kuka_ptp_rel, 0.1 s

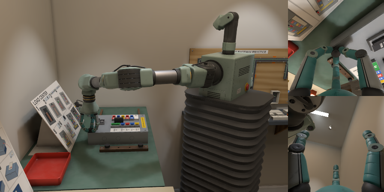R joints -19 20 -10 136 -151 -77 -24, 205 -202 345, -1 15 99, 90 -43 7, 142, tips 0 -82 147, 71 41 147, -71 41 147. L joints 100 70 -115 77 -110 91 -73, 467 557 83, 0 0 -100, 62 -79 0, 18, tips 0 17 146, 15 -9 146, -15 -8 146. Torso joints 386. Base. Camera -494 1253 604, 63 -72 -29, -75 -66 1

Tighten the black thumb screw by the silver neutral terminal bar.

L: PTP_REL {A1 0.26, A2 -0.20, A3 -0.48, A4 -0.19, A5 0.25, A6 0.04, A7 -9.89}
L: GRIP(15.4)
